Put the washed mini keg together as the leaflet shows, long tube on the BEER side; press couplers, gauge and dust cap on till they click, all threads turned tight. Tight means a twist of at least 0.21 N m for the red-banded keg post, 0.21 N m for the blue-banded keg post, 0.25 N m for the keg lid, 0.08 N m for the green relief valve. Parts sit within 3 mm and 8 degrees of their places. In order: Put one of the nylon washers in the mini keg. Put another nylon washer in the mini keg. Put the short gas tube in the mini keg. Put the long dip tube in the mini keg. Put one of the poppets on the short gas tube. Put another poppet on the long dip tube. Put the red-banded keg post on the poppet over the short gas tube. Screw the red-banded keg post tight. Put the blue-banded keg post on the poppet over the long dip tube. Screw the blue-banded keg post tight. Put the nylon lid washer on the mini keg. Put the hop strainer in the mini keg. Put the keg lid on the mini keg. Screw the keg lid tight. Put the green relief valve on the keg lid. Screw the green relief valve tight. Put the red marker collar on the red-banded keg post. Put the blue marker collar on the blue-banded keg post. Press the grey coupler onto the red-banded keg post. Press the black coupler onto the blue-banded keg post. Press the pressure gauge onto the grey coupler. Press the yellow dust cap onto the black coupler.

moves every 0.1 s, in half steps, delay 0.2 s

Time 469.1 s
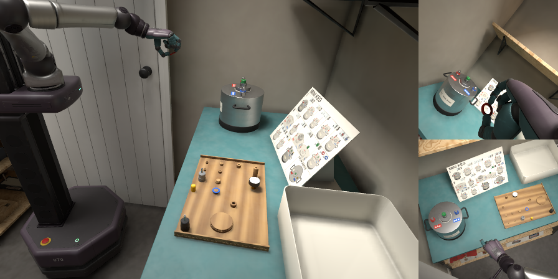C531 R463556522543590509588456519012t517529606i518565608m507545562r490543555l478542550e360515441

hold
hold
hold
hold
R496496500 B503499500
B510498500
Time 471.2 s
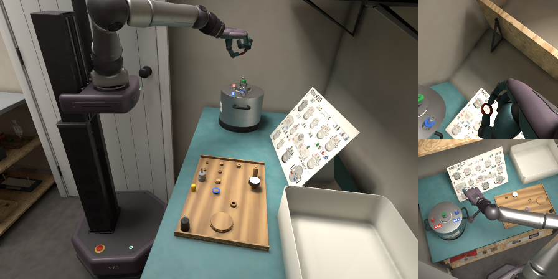C531 R538552514543590509588456519012t518528607i518565608m507545562r490543555l478542550e433510433

B532493500
B522496500
B512498500
hold
hold
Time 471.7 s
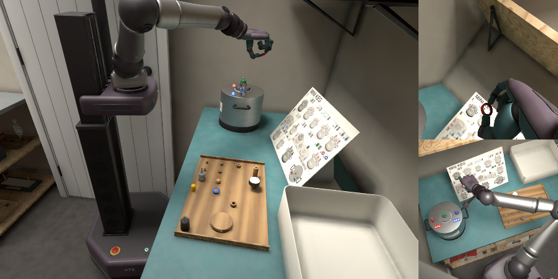C531 R556552512543590509588456519012t518528607i518565608m507545562r490543555l478542550e453510430

hold
hold
hold
hold
hold
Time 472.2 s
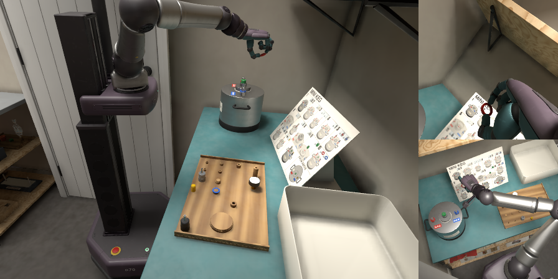C531 R556552512543590509588456519012t518528607i518565608m507545562r490543555l478542550e454510430

R497500504
R494508521500496504500
R492518544498492510500
R489528568498486514500
R487536587495484518500e559498538
R484542599496482520500e569502544
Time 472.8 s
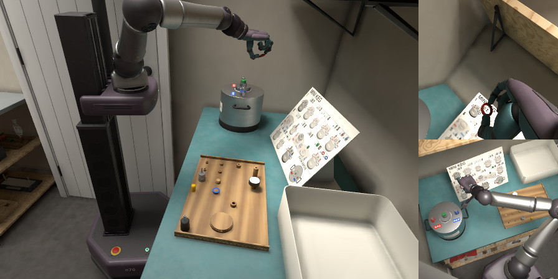C531 R556554515540591510589459522012t518528607i518565608m507545562r490543555l478542550e456510431

R482544605496480520500e575506548
R483544606497480521500e577510552
R483544606495480522500
R483544606495480522500
R483544606497478521500
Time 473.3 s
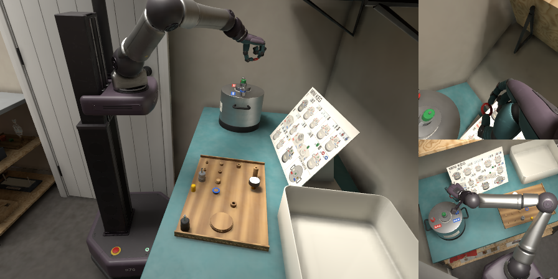C531 R553563535526596512590472534012t518528607i518565608m507545562r490543555l478542550e469510440

R483544606496480520500
R484546604496480520500
R486550603497480521500
R488558597497480521500e573550571
R492568588498482519500e567554568
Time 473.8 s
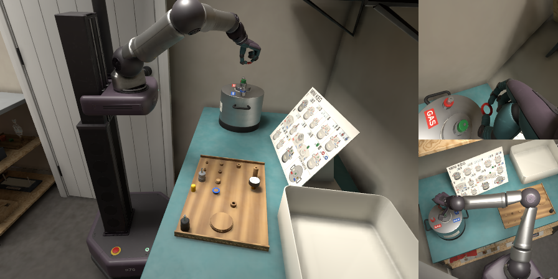C531 R549572556509599511587486547012t518528607i518565608m507545562r490543555l478542550e484514453

R495576576497486512500e558552563
R499572556497492508500e544546550
R500562540498494505500e534538537
R500540522
hold
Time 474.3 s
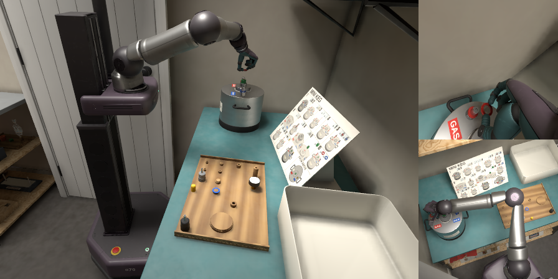C531 R548586572498600509583497556012t518528607i518565608m507545562r490543555l478542550e496523466

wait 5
R496498497
hold
R496496497
hold
hold
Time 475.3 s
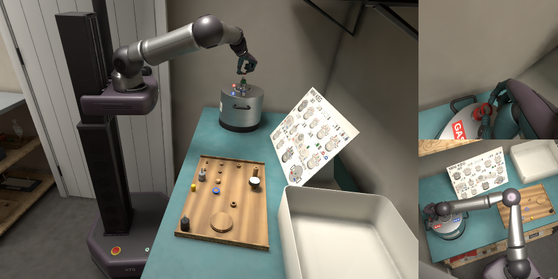C531 R548590574496600509582498557012t518528607i518565608m507545562r490543555l478542550e499526469

hold
R499504498
R498510501
R498516501
R498516501
R497514499
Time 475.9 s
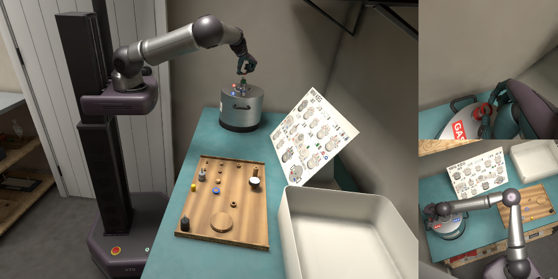C531 R548591574496600509582498557012t518528607i518565608m507545562r490543555l478542550e499526469

R499510498
hold
R499504498
hold
hold
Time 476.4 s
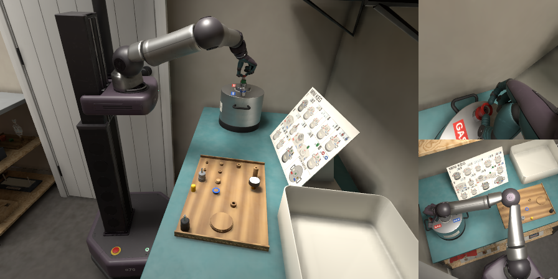C531 R548593574496600509582498557012t518528607i518565608m507545562r490543555l478542550e499527469

hold
hold
R496498497
R495500498
hold
R497502499
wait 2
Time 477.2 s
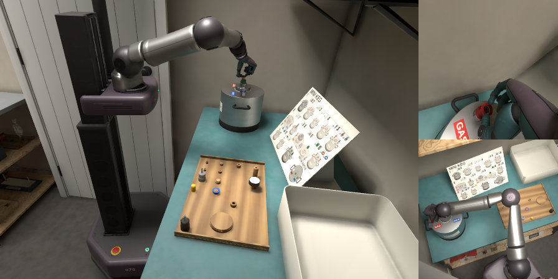C531 R548594574496600509582498557012t518528607i518565608m507545562r490543555l478542550e499527469

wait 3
R497500499
hold
R497502499
hold
hold
R499500498
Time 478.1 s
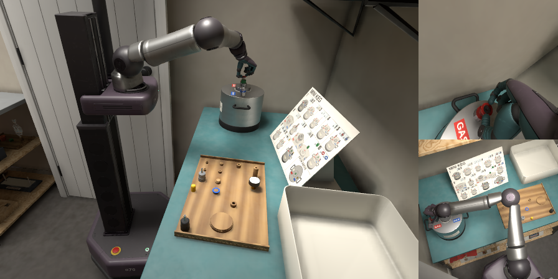C531 R548594574496600509582498557012t518528607i518565608m507545562r490543555l478542550e499528469

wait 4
R497500499
R497502499
hold
R499502498
R499502498
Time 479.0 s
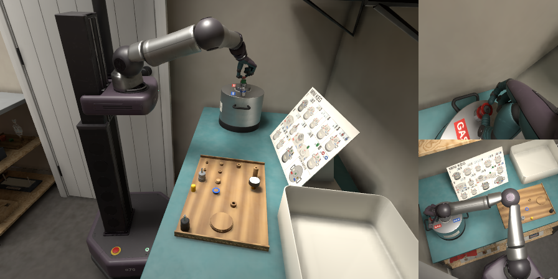C531 R548595575496600509582498557012t518528607i518565608m507545562r490543555l478542550e499528469

hold
hold
Rt499502499i500496499
Rt500500499i500499500
Rt500498500i500502500
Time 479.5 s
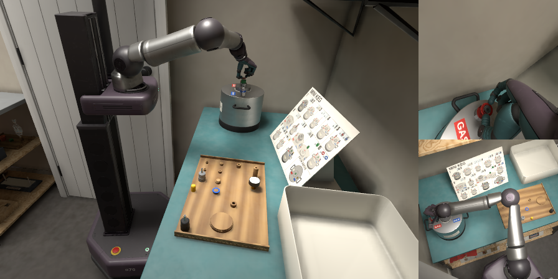C531 R548596575496600509582498557012t518528607i518565608m507545562r490543555l478542550e500528469

Rt500495500i500505499
Rt499493500i499508499m500499503r500499502l500499501
Rt499495500i499506500m500498507r500498506l501498505
Rt499498500m500498507r500499505l501499504
Rm500499507r500499503l501499506
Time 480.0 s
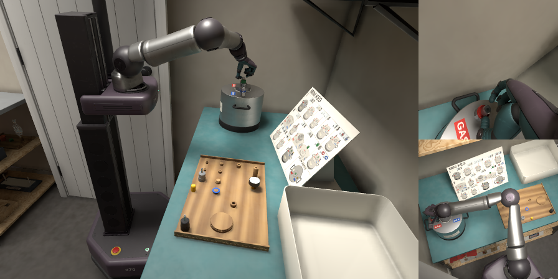C531 R548596575496600509582498557020t518522606i518571607m507544564r490542556l478541551e500528469

Rm499501505r500499505
Rr500499505l500499504
Rm500501502l500500502
Rl500500501
hold
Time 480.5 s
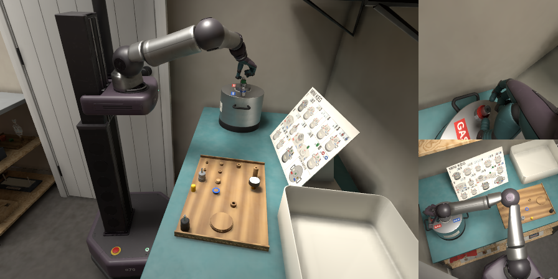C531 R548596575496600509582498557022t517522606i517572608m506544573r490540565l478539559e500528469

hold
R496476491500504500500
R491458478500508500500
R483450442499518498500
R474462406499528498500
R468480375497534499500e434448419
R465494361497538499500e426456414
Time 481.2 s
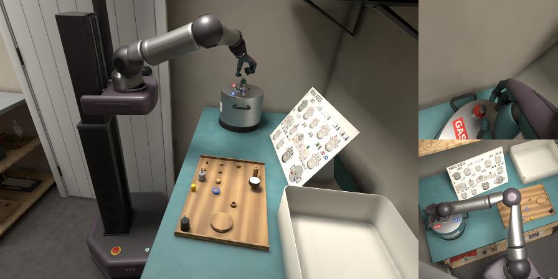C531 R547591572497600509584498554022t517522606i517572608m506544574r490540566l478540559e497525467

R464506357497538499500e425464414
R464512357497538499500
R464518357498538501500
R464522357498538501500
R462524358498538501500e416480437
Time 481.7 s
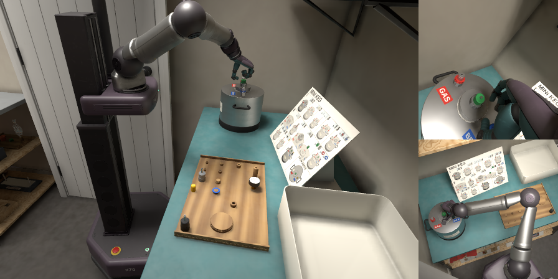C531 R541589546500600508595497531022t517522606i517572608m506544574r490540566l478540559e483515451

R463526360496538500500e417486440
R464528362496538500500e419490444
R464530362496538500500e419492448
R464532362498540501500e418494451
R464534362498540501500e418498456
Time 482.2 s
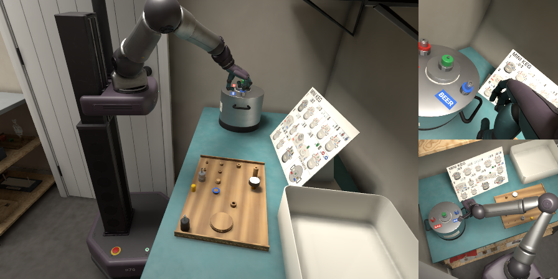C531 R534594518503600507600497505022t517522606i517572608m506544574r490540566l478540559e466511437

R464536362498540501500e420502459
R464538364496538502500e422506463
R464538364496538502500e425510465
R464540364496538502500e428514466
R464542364496538500500e431516469
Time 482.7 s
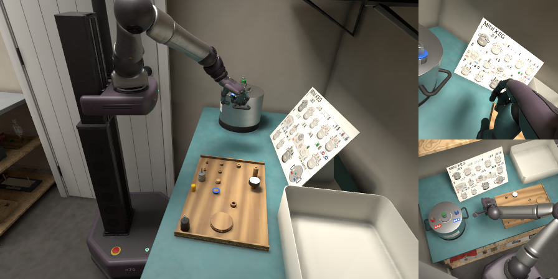C531 R528601490504600505598497479022t517522606i517572608m506544574r490540566l478540559e450511428

R465544366497538499500e435520472
R464546366497538499500e438526474
R466548367498540501500e443528474
R466550367496540502500e450530475
R467554369496540502500e457534476
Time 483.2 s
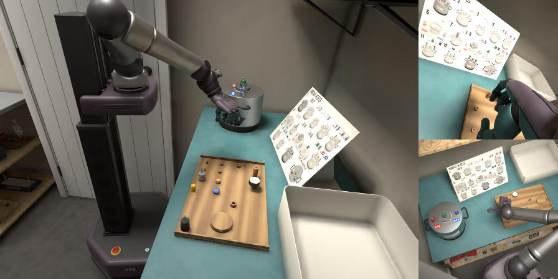C531 R521610463504600502589497454022t517522606i517572608m506544574r490540566l478540559e436514421

R468558371496538502500e462538476
R467562374496538502500e468544476
R468568375496538502500e474550475
R468574380498538501500e481556476
R471584392498538501500e492566475
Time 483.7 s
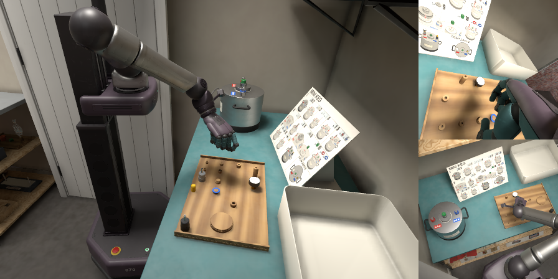C531 R515621436503600500573497432022t517522606i517572608m506544574r490540566l478540559e427522417

R476588409498536501500e501572475
R483582437498528501500e510570480
R490568465498520501500e514560484
R495544485e513540491
R498522496e509522496
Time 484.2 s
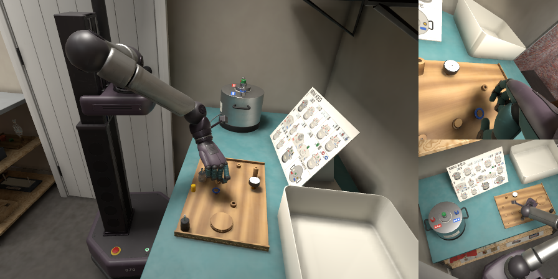C531 R510637415502600498554498416022t517522606i517572608m506544574r490540566l478540559e425534412

R498508501498502501500e505508497
hold
hold
hold
R502510504
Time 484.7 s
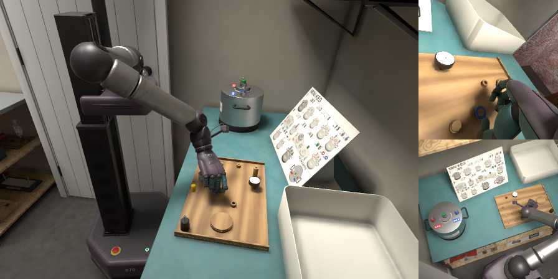C531 R510643413501600498550497414022t517522606i517572608m506544574r490540566l478540559e427539410

R503524505
R503530505
R502530504
hold
R499510503
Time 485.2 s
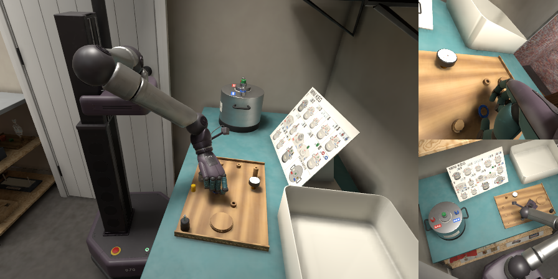C531 R510646414501600498550497414022t517522606i517572608m506544574r490540566l478540559e428541410

hold
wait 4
R499498503
R500500504
hold
hold
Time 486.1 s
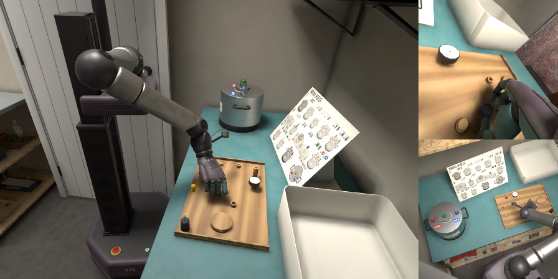C531 R510648414501600498550497414022t517522606i517572608m506544574r490540566l478540559e429543410

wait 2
R498498501
Rt500505500i500495500
hold
Ri500495500
Rt500502500i500495500
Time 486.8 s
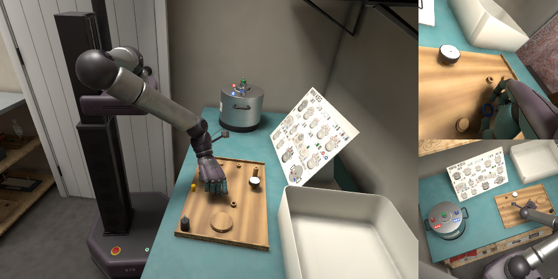C531 R510649414501600498550497414018t517524606i517570608m506544574r490540566l478540559e429543410

Ri500495500
Rt500502500i500495500
R498500501t500499500i500499500
R498500501t500501499i500498499m500500499
Rt501502498i501497498m500500497r500500498l501500498
Rt501504498i501495498r500500497
Rt500504499m500500497l501500497
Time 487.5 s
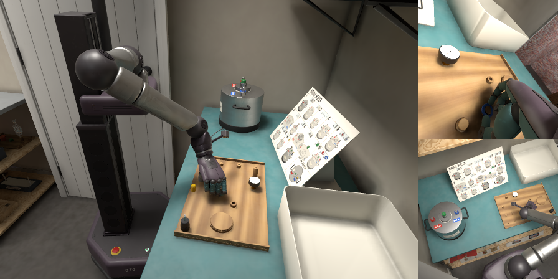C531 R510648414501600498550497414013t517526606i518564608m507544574r490540566l478540559e429543410

Rm500500497r500500497
Rt500504499i501494498m500500497r500500497l500500498
Rt500505498i501493497m500500497l500500498
Ri501492497m500500497r500500497l500500498
R498494501e496500500
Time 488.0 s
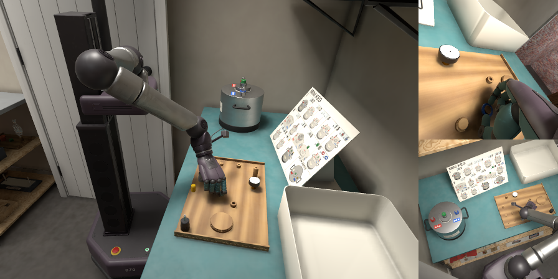C531 R510648414501600498550497414011t518528606i518564608m507544569r490540561l479540556e429543410

R498480501m500500497r500501498l500501498e492490502
R501464511500496500500e491476504
R507450528500488500500e495462509
R514438556500478500500m500501498r499501498l500501498e502452513
R523430587500468500500e509446513
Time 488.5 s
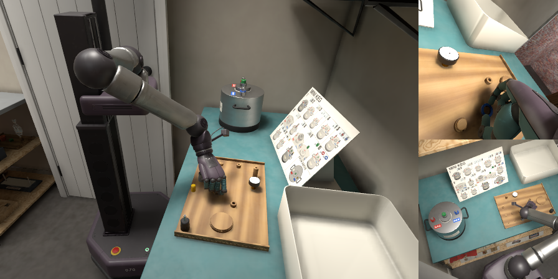C531 R510646414501600498550497414011t518528607i517564608m507544564r490540558l479540553e428542410

R529426608500460500500e520440519
R533426622500456500500r500502499e528444520
R534428628500454500500e534446524
R533428631500454500500e536448524
R534430633500456500500e541450524
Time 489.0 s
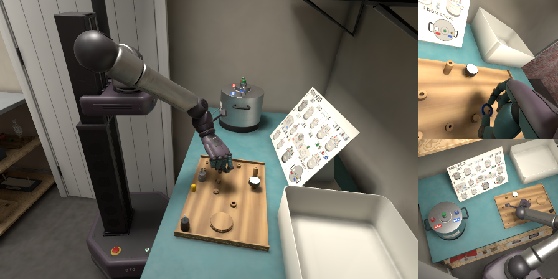C531 R515633430502600498567497426012t518528607i517564608m507545562r490542556l478541551e431532413

R534432633500456500500e547452528
R534434633500456500500e549454532
R535434634500454500500e552456534
R535436634502454499500e551458535
R535436634502454499500e554462538
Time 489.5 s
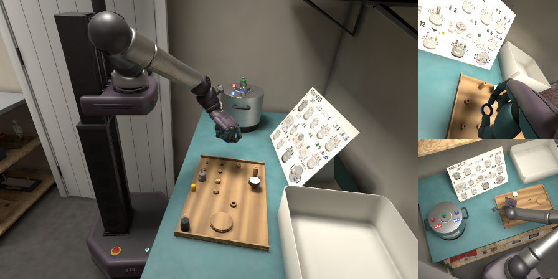C531 R521619456502600498587497450012t518528607i517564608m507545562r490543556l478541551e439522418

R535438634502456499500e555466540
R535438634500456500500e559470543
R536440636500454500500e561474543
R536440636500454500500e561478543
R536442636502454499500e562482545
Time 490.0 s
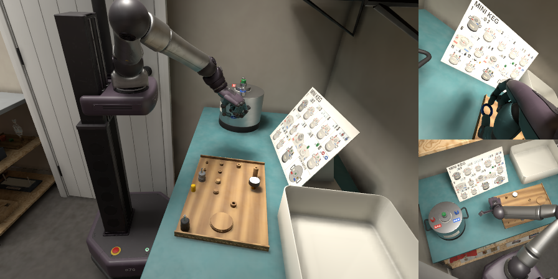C531 R529607483503600499598497479012t518528607i517564608m507545562r490543556l478541551e450514426

R534442637502456499500e565488546
R534444637502456499500e568494547
R534446637502456499500e571502550
R535452634502456499500e572508552
R532460629502458499500e572514552
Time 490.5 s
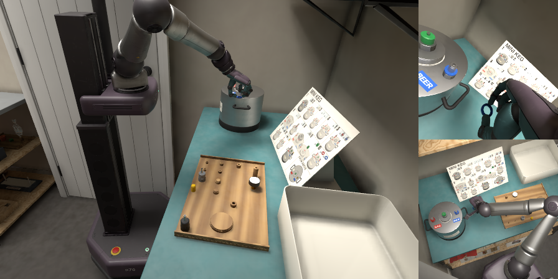C531 R536596510503600500599497510012t518528607i517564608m507545562r490543556l478541551e463510435

R526476608502466499500e565518546
R518498578501474497500e552522534
R510512544
R503514521t499505497i502492496
R501506506500498500500
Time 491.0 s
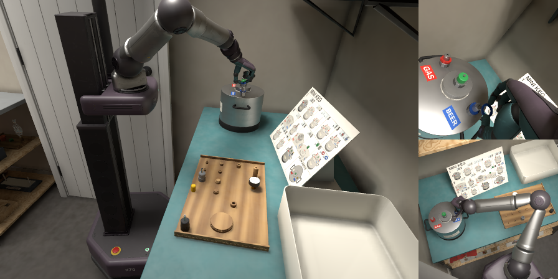C531 R542589534503600501593497535012t518528607i517564608m507545562r490543556l478541551e477513445

hold
hold
hold
R499504498504500503500
R498510496507500505500
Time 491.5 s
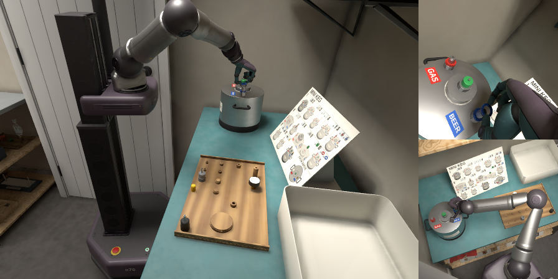C531 R543591536503600501592497538012t518528607i518564608m507545562r490543556l478541551e479514446

R500514496511500508500
R500512496511500508500
R498508496
hold
hold
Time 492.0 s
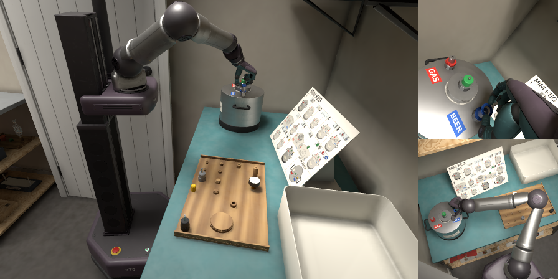C531 R543593536499600506592499538012t518528607i518564608m507545562r490543556l478541551e479517444

R498500501
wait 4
R496498497
hold
hold
hold
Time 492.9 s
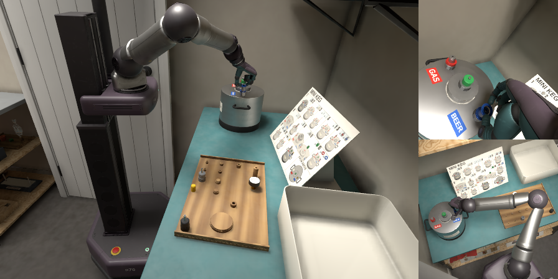C531 R543593536498600507592499538012t518528607i518564608m507545562r490543556l478541551e479518444

hold
R498500501
R498502501
R498504501
hold
R497502499
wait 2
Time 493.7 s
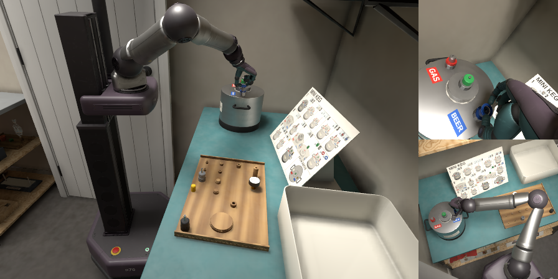C531 R543594536498600507592499538012t518528607i518564608m507545562r490543556l478541551e479518444

hold
hold
R498500501
R498502501
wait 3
R499502498
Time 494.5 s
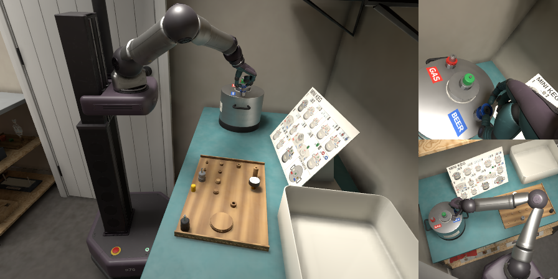C531 R543595536498600507592499538012t518528607i518564608m507545562r490543556l478541551e480518444

R499504498
hold
R497504499
hold
R497502499
hold
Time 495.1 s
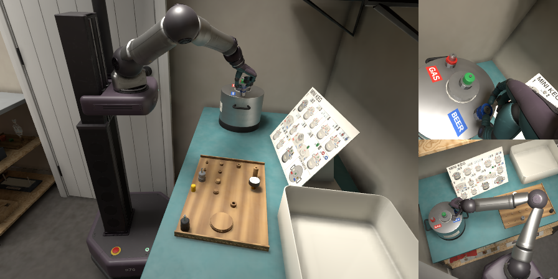C531 R543595536498600507592499538012t518528607i518564608m507545562r490543556l478541551e480519444

hold
R498502501
R498504501
R498508501
R498510501
R497510499
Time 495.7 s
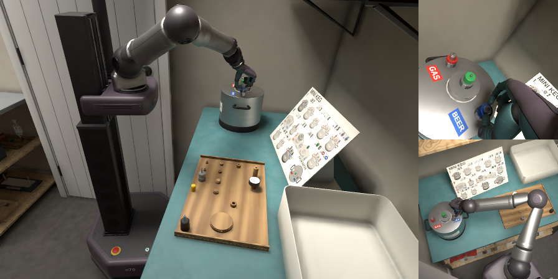C531 R543596536498600507592499538012t518528607i518564608m507545562r490543556l478541551e480519444

hold
hold
hold
hold
Rt500502499i500496498
Rt500499500i500499500
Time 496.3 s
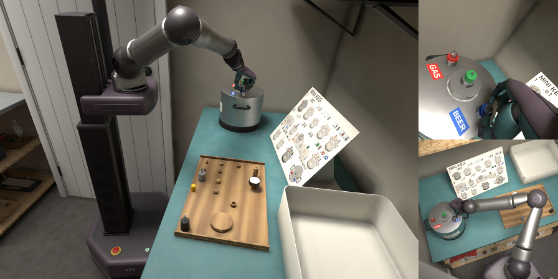C531 R543598536498600507592499538012t518528607i518564608m507545562r490543556l478541551e481519444

Rt500498500i500502500
Rt499495501i500505500
Rt499494501i499509500m500499503r500499502l500499501
Rt499496499i499506499m500499507r500497503l501497503
Rm500499509r500498506l501498505
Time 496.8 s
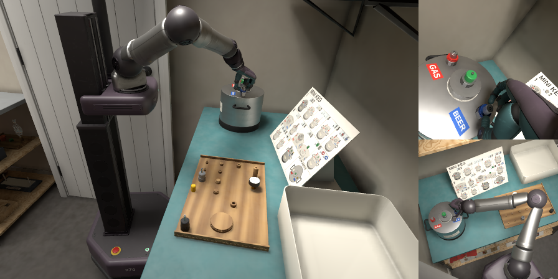C531 R543598536498600507592499538017t517524608i518567608m507545562r490543556l478541551e481519444

Rr500499504
Rm500500505
Rr500500502l500501503
Rr500500502l500500504
Rr500500502
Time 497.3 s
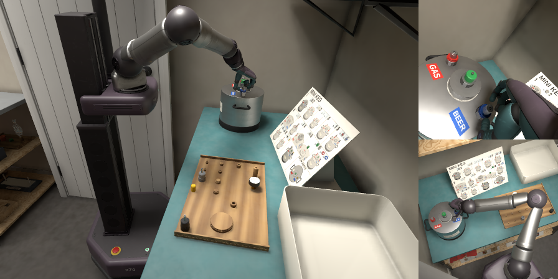C531 R543598536498600507592499538021t516522606i517572607m507543573r490541562l479539556e481519444

Rr500500502
Rr500500502
R498496501r500500502
R498482501
R498464501
R497452499
R497452499
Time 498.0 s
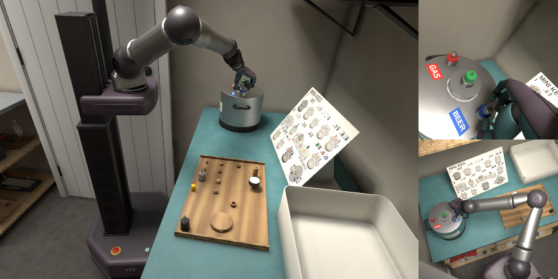C531 R543597536498600507592499538021t516522606i517572607m507544574r490540566l478539560e480519444

R497466499
hold
hold
hold
hold
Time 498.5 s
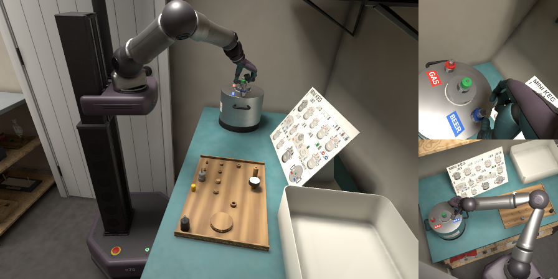C531 R543590536498600507592499538021t516522606i517572607m507544574r490540566l478539560e478516444

Rt500500501i499501502m500500501
Rt501495509i500508511m499501512
Rt501484516i501521517m498514535
Rt501473516i503528514m499537547
Rt498472508i506523505m501557537
Rt499483501i506511499m502549516
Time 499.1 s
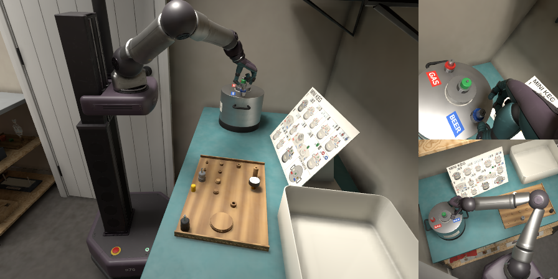C531 R543590536498600507592499538042t518512619i517588623m505549599r490540566l478539560e478516444

Rt498492498i504504499m501528502
Rt499497499m500511499
hold
hold
hold
